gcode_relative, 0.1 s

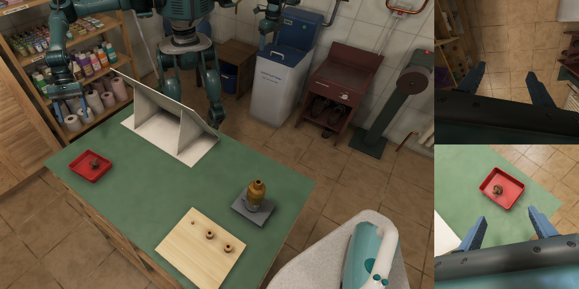R 525 -571 160, 62 -3 -78, -3 -100 1, 73. L 372 299 230, -1 1 -100, -30 95 1, 72. Base. Camera 1370 -304 805, -63 22 -75, 33 94 1

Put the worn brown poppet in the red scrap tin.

T1 G91 G1 X-14.3 Y-1.8 Z17.8 A0.0 B1.9 C0.4 S80.3
